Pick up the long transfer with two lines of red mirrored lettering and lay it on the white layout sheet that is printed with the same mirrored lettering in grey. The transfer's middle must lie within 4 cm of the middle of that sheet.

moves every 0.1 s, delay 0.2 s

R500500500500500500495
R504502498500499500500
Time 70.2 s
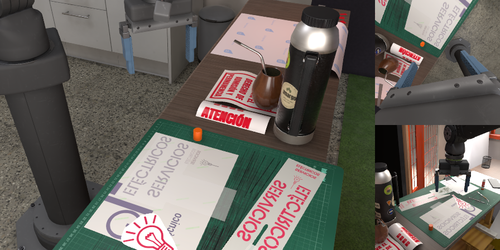C539 R487589411500600500408500461110

R510505495499498499486
R518510490499495499500
R525514486498493498473
R533518481497492498500
R539521478497490497488
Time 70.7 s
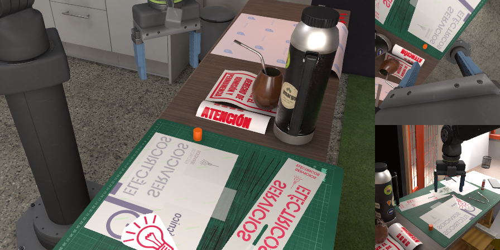C539 R492592408501600499410500457086

R541522477497489497500
R543523476496489497487
R542522477496489497500
R543523477497489497496
R543523478497489497500
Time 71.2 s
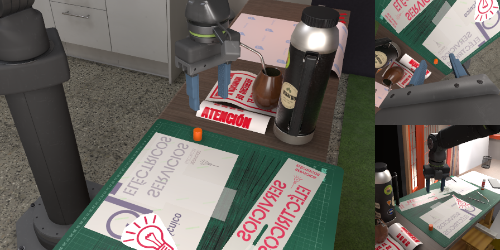C539 R512603396506600494419501441058

R543523479496489497500
R543523480496489497500
R544525481496489497500
R540524484497490497500
R535521487497491497500
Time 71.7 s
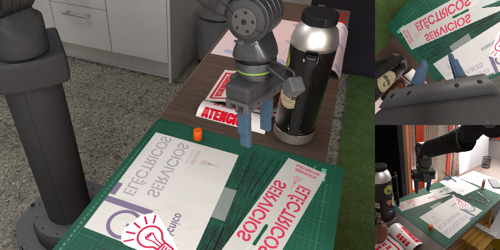C539 R535615385512599490432501426054

R528517490498493497500
R522514493498496498500
R516510496499498499500
R512507498
R506504498
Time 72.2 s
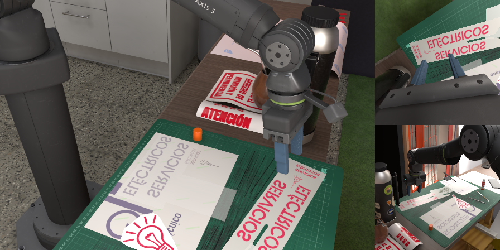C539 R550624379517598488442500419054

R503503499
hold
R501500500
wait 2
R500501500
R501508498
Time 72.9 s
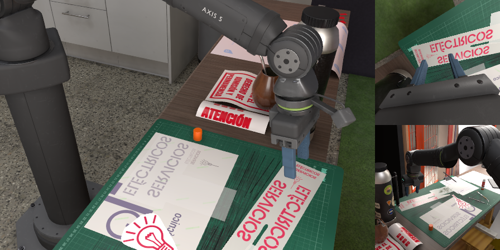C539 R553626379517598488442500418054

R503516497
R503525496500501500500
R504528496
R503526497500501500500
R502521498
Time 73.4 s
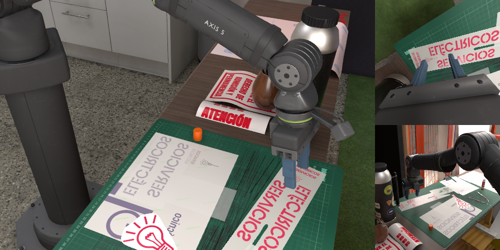C539 R554633378517598488442500419054

R501516499
R500511499500500500493
R500506500
R500504500500499500490
R500504500500499500490
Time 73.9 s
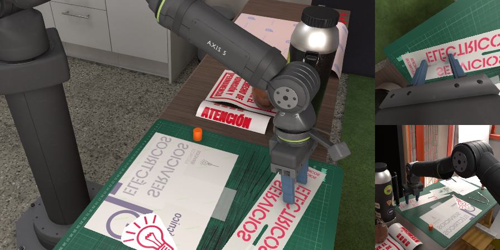C539 R554642377517598488441500419054

R500504500500500500490
R499504500500500500490
R499504501500500500490
R499504500500500500490
hold
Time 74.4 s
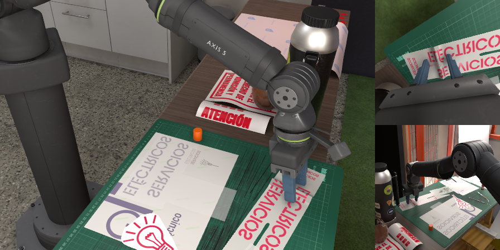C539 R554642377517598488442500419044

hold
R500504501500500500490
R500504501500500500490
R500504501500500501490
R500504501500500501490
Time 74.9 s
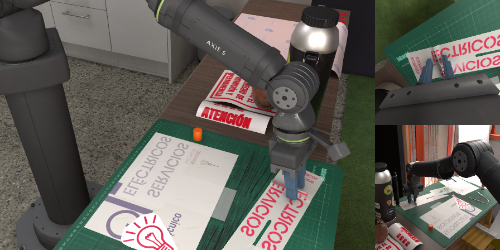C539 R554642377517598487442500419026

R500504501500500500491
R499504500500500500492
hold
R499504500501501500495
hold
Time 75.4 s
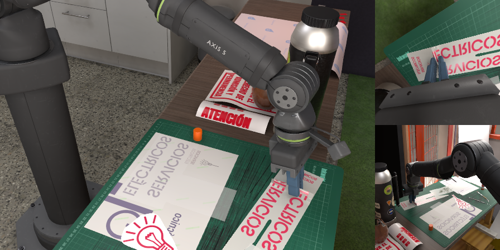C539 R555642377517598487442500419007

hold
hold
hold
hold
hold
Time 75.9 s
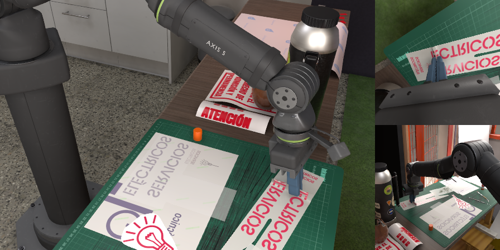C539 R554642377517598488441500419002

R500499501
R499493500
R498482498
R496471495
R493460490
R489454485
R486452482
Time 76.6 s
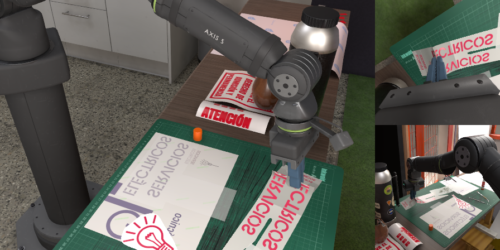C539 R553633375517598488441500419002

R485453480
R484455479
R482455477
R481457477
R479459476500499501500
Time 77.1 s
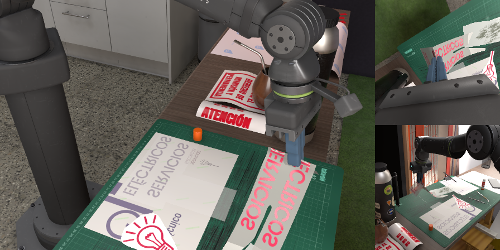C539 R545609365517598488441501419002

R478458475
R477459475
R479465477
R481470480
R486479486
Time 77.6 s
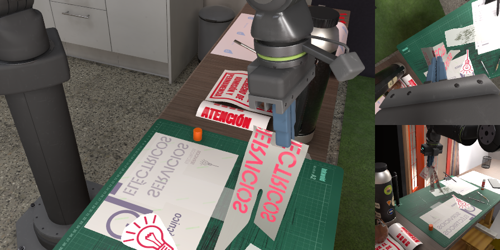C539 R534587353517598488442500419002

R490486490
R495494495
hold
R500500500
hold
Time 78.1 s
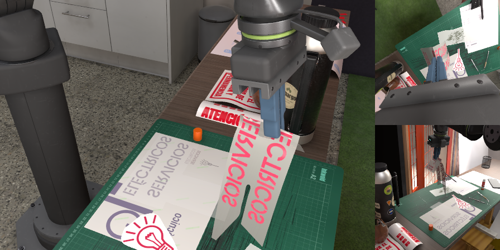C539 R529579348517598488442500419002

hold
R499500499
R491500498500499500500
R481499496500498500500
R469498494500496499500
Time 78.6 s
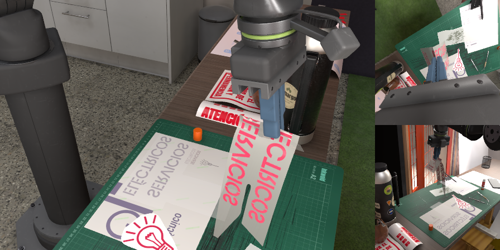C539 R528579347517598488442500419002

R460498493500495500500
R450498491500494500500
R446499491500494500500
R443500491500493500500
R444502494500493501500
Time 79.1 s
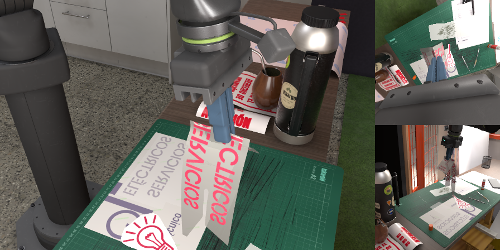C539 R509579344518598490449500414002

R447508499500493501500
R451515507500493501500
R472525522500495500500
R493533534500497500500
R508538541502498500500
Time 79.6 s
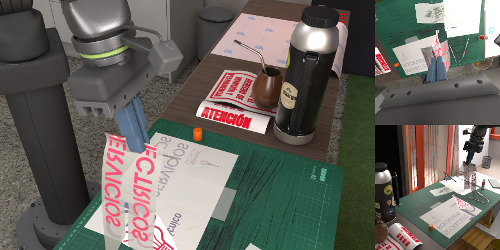C539 R482583344519598492459500409002

R513537539506499498500
R516537538511500496500
R516537538516500494500
R516537538519500492500
R515535536519500492500
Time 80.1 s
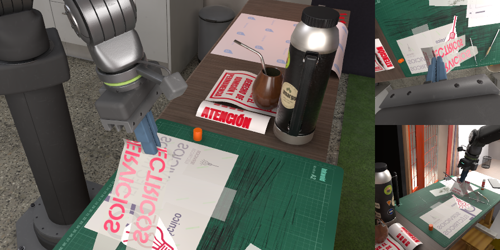C539 R487602364523597502461511408002

R514536535518500492500
R514536534518500493500
R512534530516500493500
R511531526512500495500
R509527521504500498500
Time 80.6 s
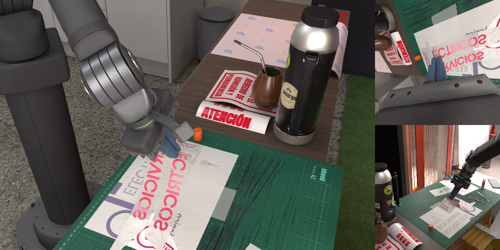C539 R495621382536588532465544417002

R507524517495500502500
R505521513488500505500
R504519510483500507500
R503518508482500507500
R502516506482500507500
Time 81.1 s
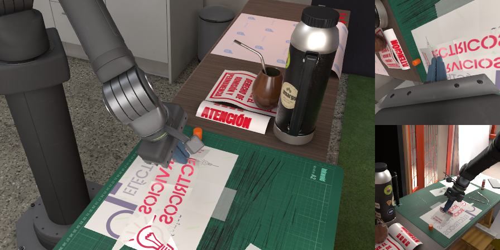C539 R499634391534589529465541416002

R502513504485500506500
R501509503489500504500
R501505501495500502500
hold
hold
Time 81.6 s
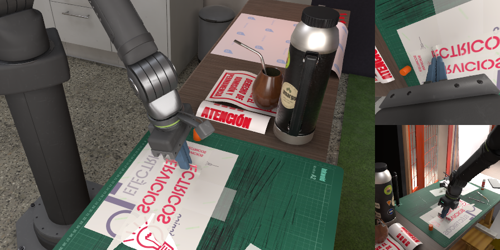C539 R499640394525597505462515409002

hold
R499500500496500502520
R499500500492500503540
R500500501491500504540
R500500500492500503540
R501499500495500502540
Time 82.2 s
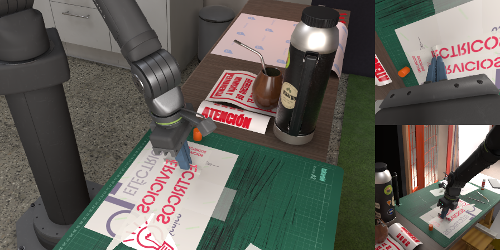C539 R500641394522597500462508408002

R500496500498500501535
R500492500
R499486500500500500540
R496477501500500500540
R493467503500500500540
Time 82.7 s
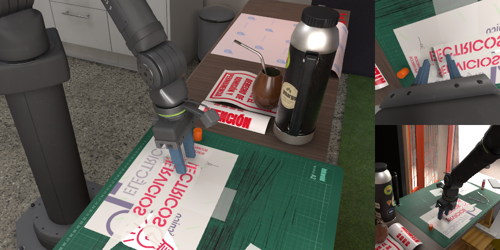C539 R500639394519598492461500408042

R488461505500500500540
R485460506500500500540
R483463507500500500540
R486472506500500500523
R490481504
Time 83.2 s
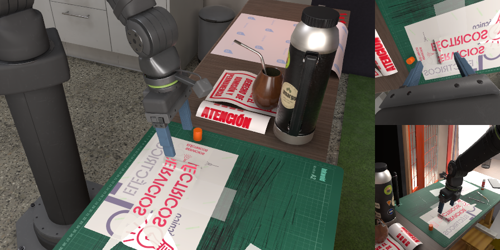C539 R495622396520598492461500408087

R495489502
hold
hold
hold
hold
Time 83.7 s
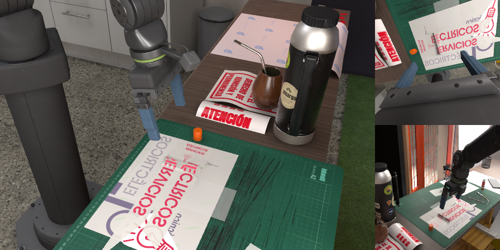C539 R491613398520598492461500408110

hold
hold
hold
hold
hold
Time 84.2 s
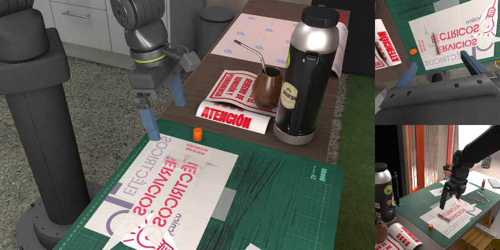C539 R491613398520598492461500408110

hold
hold
hold
hold
hold
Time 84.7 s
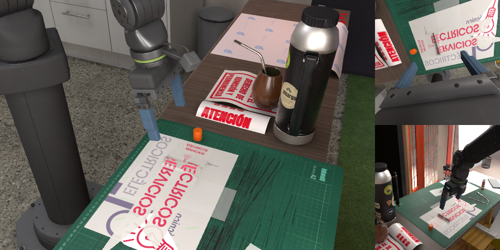C539 R491613398520598492461500408110

done
